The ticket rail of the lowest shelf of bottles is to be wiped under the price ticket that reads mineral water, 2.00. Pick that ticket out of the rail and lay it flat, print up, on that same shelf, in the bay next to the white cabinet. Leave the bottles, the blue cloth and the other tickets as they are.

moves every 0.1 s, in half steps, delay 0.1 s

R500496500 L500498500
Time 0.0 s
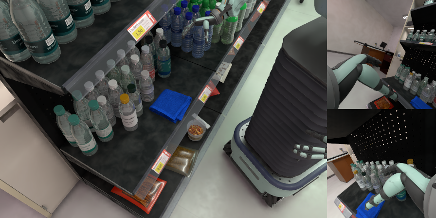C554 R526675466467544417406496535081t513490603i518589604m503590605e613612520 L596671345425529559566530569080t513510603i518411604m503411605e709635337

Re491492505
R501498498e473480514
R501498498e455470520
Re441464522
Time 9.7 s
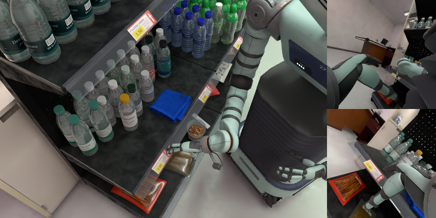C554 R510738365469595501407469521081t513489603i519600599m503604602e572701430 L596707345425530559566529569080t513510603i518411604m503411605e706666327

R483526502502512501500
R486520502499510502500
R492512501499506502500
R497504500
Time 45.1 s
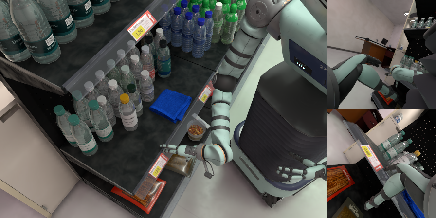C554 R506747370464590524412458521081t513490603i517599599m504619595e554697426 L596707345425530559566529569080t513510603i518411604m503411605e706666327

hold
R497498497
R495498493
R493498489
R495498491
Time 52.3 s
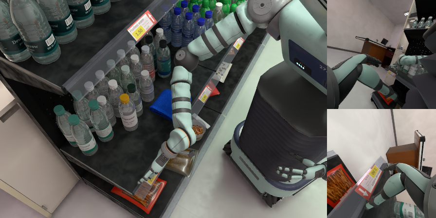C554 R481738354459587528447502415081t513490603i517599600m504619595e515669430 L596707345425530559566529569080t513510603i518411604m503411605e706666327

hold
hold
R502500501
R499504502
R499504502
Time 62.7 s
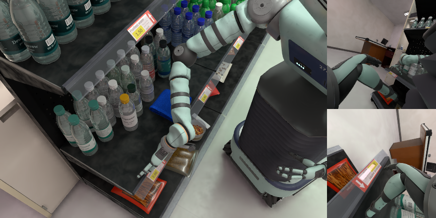C554 R483736362464587535442509419081t507480599i519600599m504629586e514668435 L596707345425530559566529569080t513510603i518411604m503411605e706666327

R552490560i500501500
R556496568e505502561
R553504568e506500556
R538508551i500502499
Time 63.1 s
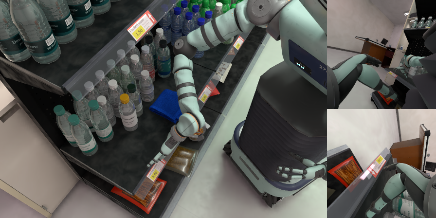C554 R492735373464587535442508419081t506479598i519598600m504629586e515669447 L596707345425530559566529569080t513510603i518411604m503411605e706666327

R523510532
R509508515
R502504507
R499502502
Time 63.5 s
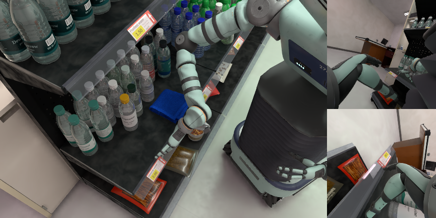C554 R498738381464587535442509419081t506479598i519600599m504629586e516669453 L596707345425530559566529569080t513510603i518411604m503411605e706666327

hold
R498498499
hold
hold
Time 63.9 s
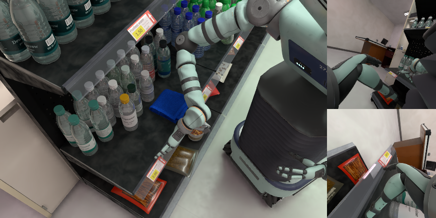C554 R498738381464587535442509419081t506478598i519600599m504629586e517669453 L596707345425530559566529569080t513510603i518411604m503411605e706666327

hold
Ri500501500
hold
R500498497i500499500
R497498495i500502499
R495498491
R493498487i501503499
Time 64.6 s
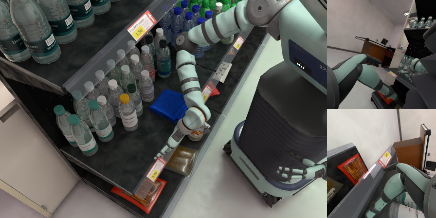C554 R497739380464587535442509419081t506478597i519598600m504629586e517670453 L596707345425530559566529569080t513510603i518411604m503411605e706666327

R491496485i501503499
R491496485
R491496485i501500500
R491498485i500501500
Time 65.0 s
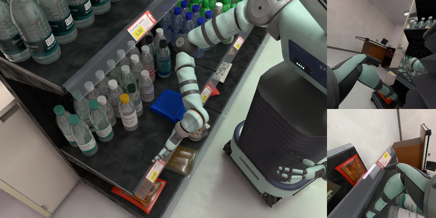C554 R495739377464587535442509419081t506478597i519602598m504629586e516670450 L596707345425530559566529569080t513510603i518411604m503411605e706666327

Ri500502499
hold
R500496500i500499500
hold
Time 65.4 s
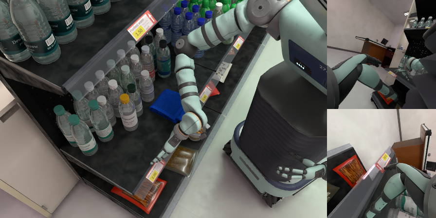C554 R494739375464587535442509419081t506478597i519603598m504629586e516670448 L596707345425530559566529569080t513510603i518411604m503411605e706666327

Ri500497502
Ri500497502
R503496503
R505494504i500498501
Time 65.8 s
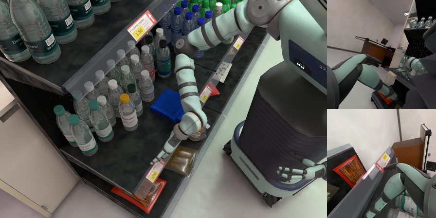C554 R494739375464587535442509419081t506478597i519600599m504629586e516670448 L596707345425530559566529569080t513510603i518411604m503411605e706666327

R508492509
R512492517i500501500
R514494521
R514498521
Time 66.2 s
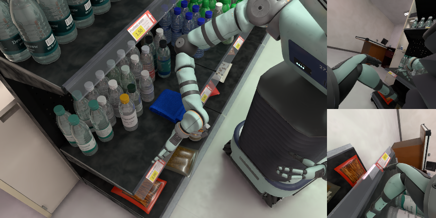C554 R496738377464587535442509419081t506477597i519599600m504629586e516670451 L596707345425530559566529569080t513510603i518411604m503411605e706666327

R509502518i500501499
R503502513
R501502506e497496497
R499502502
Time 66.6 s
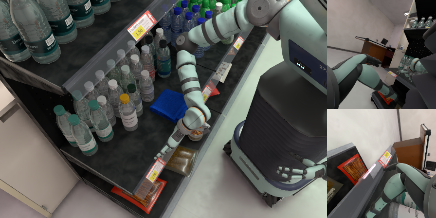C554 R497738380464587535442509419081t506477597i519598600m504629586e517670453 L596707345425530559566529569080t513510603i518411604m503411605e706666327

hold
hold
R497500497
R495500493i501503499
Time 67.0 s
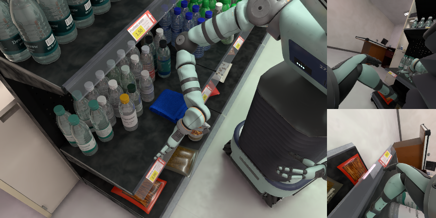C554 R497739380464587534442508419081t506477597i519597601m504629586e516669452 L596707345425530559566529569080t513510603i518411604m503411605e706666327

R493498489
R492498488
R490498487i502503498
R490498484i501502499
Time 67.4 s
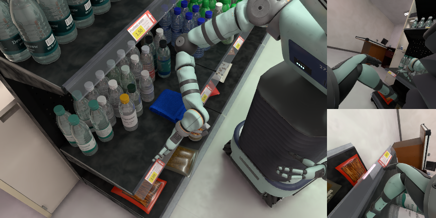C554 R495739378464587535442509419081t506477597i519600599m504629586e516670451 L596707345425530559566529569080t513510603i518411604m503411605e706666327

R491498482
R491498485i499498501
R495498493i499496502
Ri499496502
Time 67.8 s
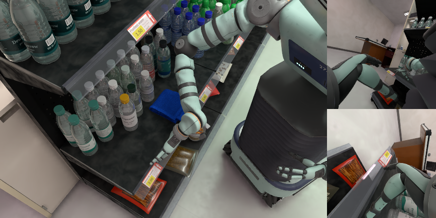C554 R493739374464587535442509419081t506477597i519600599m504629586e516670447 L596707345425530559566529569080t513510603i518411604m503411605e706666327

R500498500
Ri499497502
hold
R498498496
R493498489i499498501
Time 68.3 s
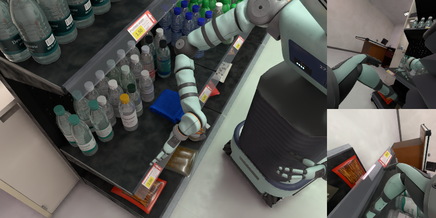C554 R493739374464587535442509419081t506477597i519599600m504629586e516670447 L596707345425530559566529569080t513510603i518411604m503411605e706666327

R488498483i500501500
R485500480i501503499
R485500477i502503499
R486498476i503502499
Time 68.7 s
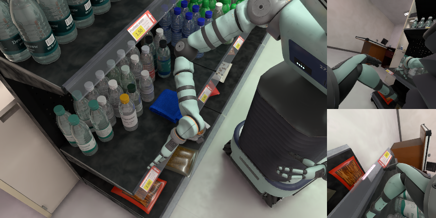C554 R491739370464587535442509419081t506477597i518600599m504629586e516670444 L596707345425530559566529569080t513510603i518411604m503411605e706666327

R485498477i503502499
R485498477i502502499e497494469
R486498476i501502499
R488498477i500502499
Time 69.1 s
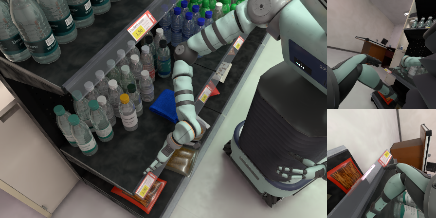C554 R487739365464587535442509419081t506477597i521602598m504629586e515670438 L596707345425530559566529569080t513510603i518411604m503411605e706666327

R488498480i498501499
R488498480i498500500
R491498485i497497501
R493496489i498496503
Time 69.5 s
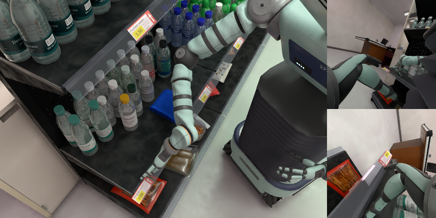C554 R485739360464587535442509419081t506477597i518603597m504629586e515669433 L596707345425530559566529569080t513510603i518411604m503411605e706666327

R495496491i499496502
R495498493i501497502
R497498497i503497502
Ri504497502
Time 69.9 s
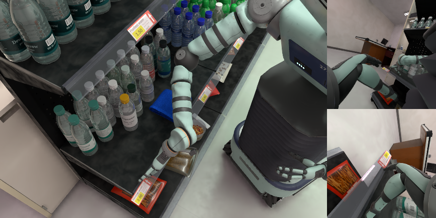C554 R483739358464587535442509419081t506477597i518598600m504629586e516669430 L596707345425530559566529569080t513510603i518411604m503411605e706666327

Ri504500500
Ri504503499
Ri502503499
R500502500i501503499
R497500497i499503499
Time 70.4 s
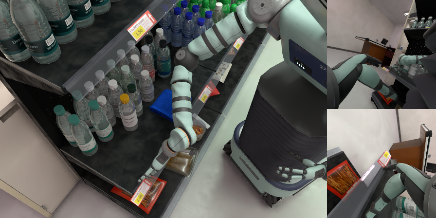C554 R483739358464587535442508419081t506477597i521599600m504629586e516669430 L596707345425530559566529569080t513510603i518411604m503411605e706666327

R498500496i498503498
R498500496
R497498495
R495498496i499502499
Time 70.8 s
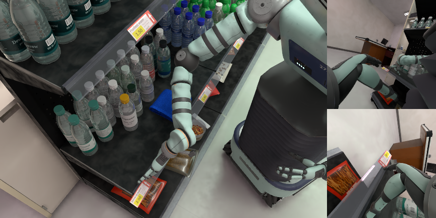C554 R483739357464587535442509419081t506477597i519600599m504629586e516669429 L596707345425530559566529569080t513510603i518411604m503411605e706666327

R497498497
R498498499
R498498499i499502499
hold
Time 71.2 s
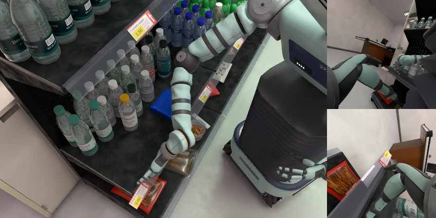C554 R482739356464587535442509419081t506477597i518602598m504629586e516669428 L596707345425530559566529569080t513510603i518411604m503411605e706666327

Ri499501499
Ri499501499
Ri498502499
R502496504
R503494505
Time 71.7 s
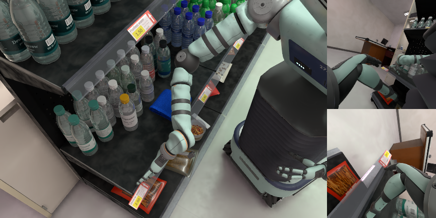C554 R482739355464587535442509419081t506477597i516603597m504629586e516669428 L596707345425530559566529569080t513510603i518411604m503411605e706666327

R507492503i499501499
R510488500
R509486492
R508488483
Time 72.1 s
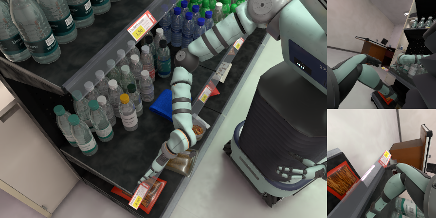C554 R483738356464587535442509419081t506477597i515605596m504629586e516669429 L596707345425530559566529569080t513510603i518411604m503411605e706666327

R506492479
R503498480
R502506468
R501510454499498502500e515498446
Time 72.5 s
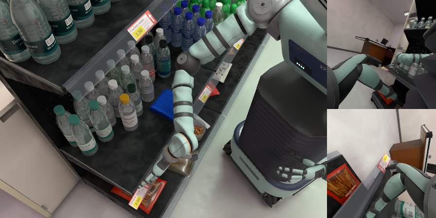C554 R484737351464587535442509419081t506477597i515605596m504629586e517669425 L596707345425530559566529569080t513510603i518411604m503411605e706666327

R501510447
R499510448
R493514451497500500500
R490518458
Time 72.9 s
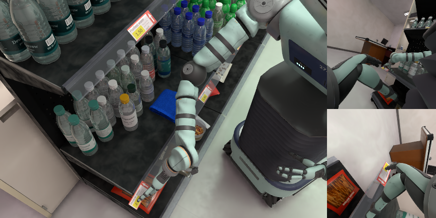C554 R483741339464586535443509419081t506477597i515605596m504629586e521669412 L596707345425530559566529569080t513510603i518411604m503411605e706666327

R490516471
R491512485
R494508498
R495506503
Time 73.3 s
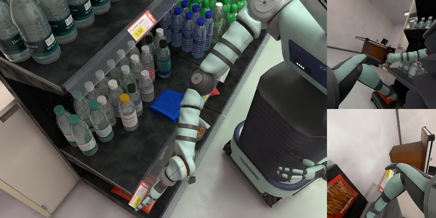C554 R481745333464587534443508418081t506477597i515605596m504629586e527668401 L596707345425530559566529569080t513510603i518411604m503411605e706666327

R496504505
R499500504
hold
hold
